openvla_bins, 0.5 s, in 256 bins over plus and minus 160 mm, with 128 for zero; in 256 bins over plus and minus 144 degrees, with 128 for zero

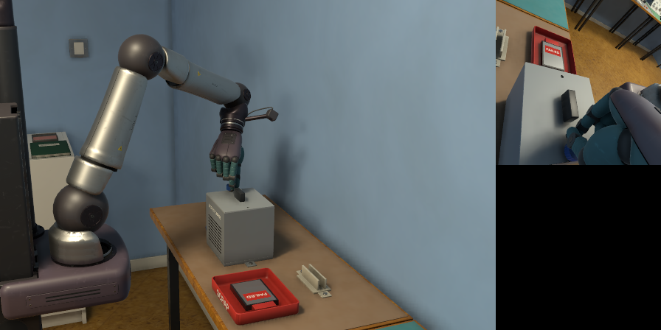R -38 52 1520, -1 96 29, -17 28 -94, 0, tips 25 53 116, 16 56 123, 7 45 64, -10 42 57, -22 41 52. Camera 1493, 1 -96 -29

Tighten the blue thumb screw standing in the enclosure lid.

129 130 125 128 129 128 52 122 115 129 128 128 128 127 128 127 128 128 128 128 128 128
